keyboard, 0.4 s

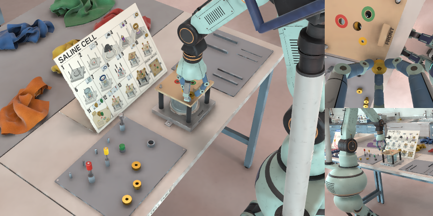R 86 951 1029, 0 100 0, 65 1 -76, 24, tips 0 -19 146, 18 11 146, -17 10 147. Base. Camera 1100, 0 70 71, 100 1 0

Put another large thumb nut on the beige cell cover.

> a1 f7 w1 x15
